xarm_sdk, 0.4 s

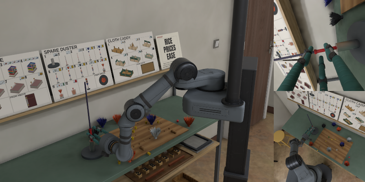R 678 149 145, 90 -43 0, -21 -45 -87, 43. Base. Camera -136 1270 888, 40 -85 -35, -91 -41 -4
arm.set_servo_cartesian([678.4, 148.6, 145.2, -90.0, -29.9, -115.5])
arm.set_gripper_position(283)
base.move(0.0, 0.0, 0.0)

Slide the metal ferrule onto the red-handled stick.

arm.set_servo_cartesian([639.0, 146.8, 186.5, -94.3, -26.8, -118.1])
arm.set_gripper_position(257)
base.move(0.1, -0.1, 0.0)
